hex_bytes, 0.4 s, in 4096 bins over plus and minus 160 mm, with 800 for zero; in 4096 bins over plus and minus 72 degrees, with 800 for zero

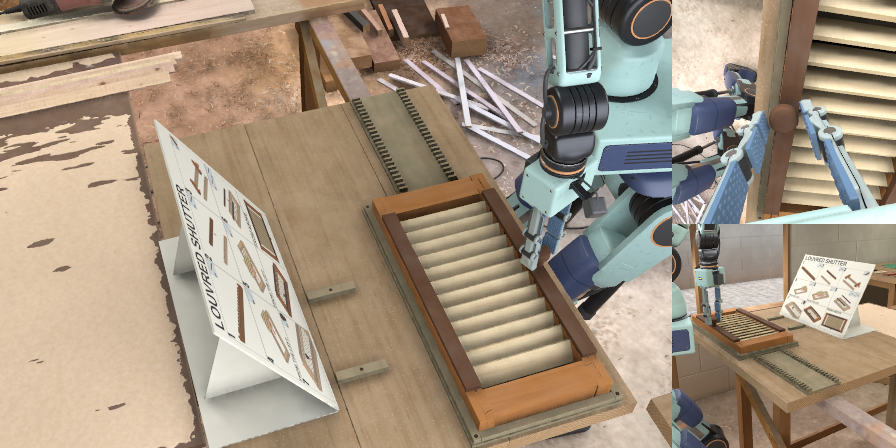R 300 972 856, 0 100 0, -76 0 -65, 40. Camera 1056, -2 73 69, 100 2 0

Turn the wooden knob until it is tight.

8008008007FE80E8A7DF5
